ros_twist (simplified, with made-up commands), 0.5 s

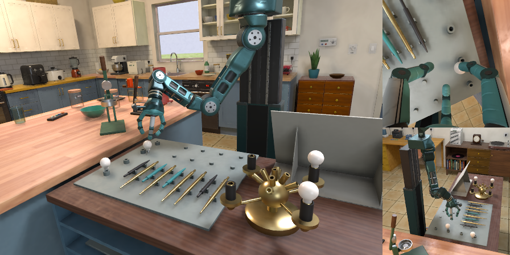R 408 -346 124, 13 -20 -97, -79 -61 1, 59, tips 0 -38 153, 33 19 153, -32 19 152. Base. Camera 1201 335 481, -82 -48 -31, -49 87 -6

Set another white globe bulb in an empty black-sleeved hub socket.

twist: {linear: {x: -0.054, y: -0.084, z: -0.060}, angular: {x: 0.00, y: -0.05, z: -0.01}}
gripper: {position: 0.059}
thumb: {thumb_x: 0.000, thumb_y: 0.000, thumb_z: 0.000}
index: {index_x: 0.000, index_y: 0.000, index_z: 0.000}
middle: {middle_x: 0.000, middle_y: 0.000, middle_z: 0.000}
cmd_vel: {linear: {x: 0.000, y: 0.000}, angular: {z: 0.000}}
